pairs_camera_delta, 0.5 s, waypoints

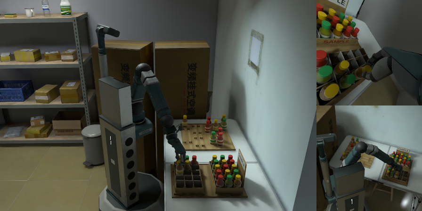R 121 314 1566, 3 91 41, 47 35 -81, 19, tips 15 29 124, 21 64 125, 4 63 125. Base. Camera 1063, -2 -91 -41

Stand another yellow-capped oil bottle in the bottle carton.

position x=+0 y=+29 z=+13 rotation rx=-0.4 ry=+0.1 rz=-0.2 grip=-15 thumb thumb_x=+0 thumb_y=+10 thumb_z=-3 index index_x=+0 index_y=-6 index_z=-2 middle middle_x=+1 middle_y=-3 middle_z=-1 | base forward=+0 left=+0 turn_left=+0.0
